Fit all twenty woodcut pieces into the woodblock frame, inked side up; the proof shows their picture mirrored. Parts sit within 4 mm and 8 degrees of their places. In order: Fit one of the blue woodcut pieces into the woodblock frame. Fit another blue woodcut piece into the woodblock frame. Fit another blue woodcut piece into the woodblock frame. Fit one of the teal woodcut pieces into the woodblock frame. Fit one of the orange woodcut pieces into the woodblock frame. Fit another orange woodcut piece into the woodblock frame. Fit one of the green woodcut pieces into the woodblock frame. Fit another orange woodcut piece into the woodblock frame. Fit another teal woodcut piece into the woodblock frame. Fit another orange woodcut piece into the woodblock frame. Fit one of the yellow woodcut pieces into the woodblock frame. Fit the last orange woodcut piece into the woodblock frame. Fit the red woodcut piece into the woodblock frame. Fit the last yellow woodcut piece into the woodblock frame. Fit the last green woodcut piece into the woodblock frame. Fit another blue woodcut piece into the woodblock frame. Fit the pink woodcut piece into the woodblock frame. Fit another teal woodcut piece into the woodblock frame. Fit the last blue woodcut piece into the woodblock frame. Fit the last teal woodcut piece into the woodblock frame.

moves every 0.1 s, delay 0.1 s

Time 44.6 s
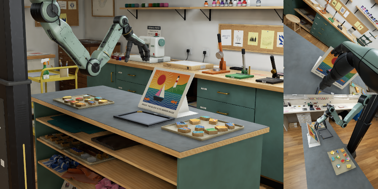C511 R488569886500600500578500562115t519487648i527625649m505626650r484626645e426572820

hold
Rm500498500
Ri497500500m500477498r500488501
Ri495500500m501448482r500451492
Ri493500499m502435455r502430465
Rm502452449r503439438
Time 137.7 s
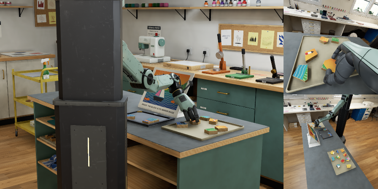C511 R571642792538592507518500402027t522524629i522589631m508552590r487548580e498576744

Rt499501502i500497500m500500498r500500498
Rt499503501m500499496r500500496
Rt501504497i501496498
Rm500500496r500500496
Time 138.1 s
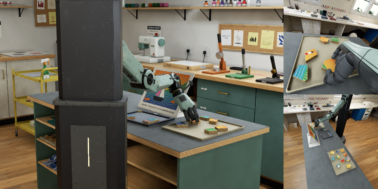C511 R571642792538592507518500402028t521523631i522588631m508552588r487548578e498576744

Rr500501497
Rt500504498i501495498m500500497
R500499500m500500497r500501498
R500496500t499505498i500493498m500500497r500501497
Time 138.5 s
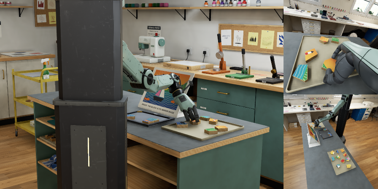C511 R571642792538592507518500402027t523524629i522589630m508552584r487549574e498576744

R500492500
R500487500t500506498i501492498m500501497r500501497
R499483500
R497482502500498500500m500501497r500501498
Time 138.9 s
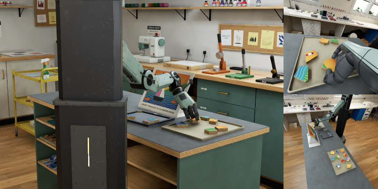C511 R571639792538592507518500402027t522524629i522589630m508552580r487550571e498577743

R493484504500494500500
R487487509499489500500i501491497m500501498r500501498
R480490514499484500500
R473493518500478499500
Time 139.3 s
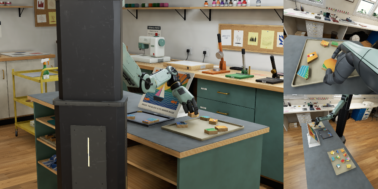C511 R568632794537592510527500404028t522524629i522589631m508553577r487551568e494582741

R468496521500473499500
R465498523500471500500
R465499524501470500500
R466500524501470500500
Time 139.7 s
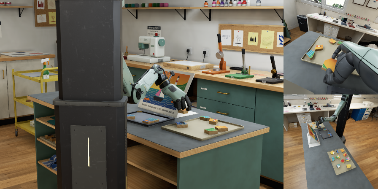C511 R554629803530592523561500421028t522524629i522589630m508554577r487552567e483594734

R467501524500471500500
R466501524500471500500
R466500525501470500500
R467500525501470500500
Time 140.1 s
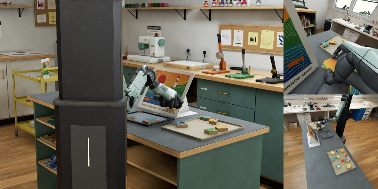C511 R538629814517593534590500455028t522524629i522589630m508554577r487552567e474601726

R467500524501471500500
R467500525501471500500
R467500526501470501500
R467500526501470501500
